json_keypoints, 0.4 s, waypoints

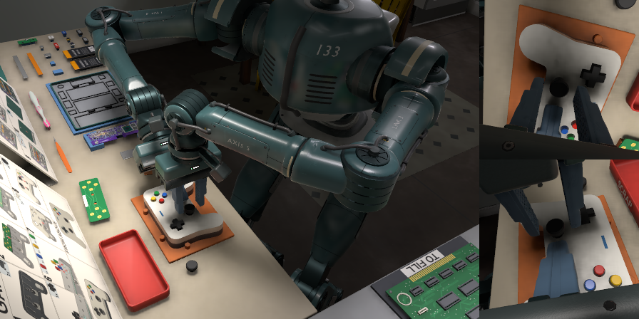R 414 -55 48, 29 77 -57, 94 -35 1, 0. L 427 -21 62, 0 0 -100, 94 -34 0, 33. Base. Camera 907 441 725, -62 -45 -64, -62 78 5
{"right": {"points": [379.6, -146.7, 117.4, 404.7, -51.3, 48.3, 423.5, -58.2, 48.5]}, "left": {"points": [426.4, -21.2, 182.2, 451.6, -30.0, 62.2, 401.5, -11.7, 62.2]}, "base": [0.0, 0.0, 0.000]}

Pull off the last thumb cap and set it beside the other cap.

{"right": {"points": [380.1, -146.6, 111.7, 404.3, -52.4, 40.8, 423.2, -59.3, 40.8]}, "left": {"points": [427.4, -20.8, 174.4, 452.6, -29.7, 54.4, 402.4, -11.3, 54.4]}, "base": [-0.1, -0.1, 0.000]}
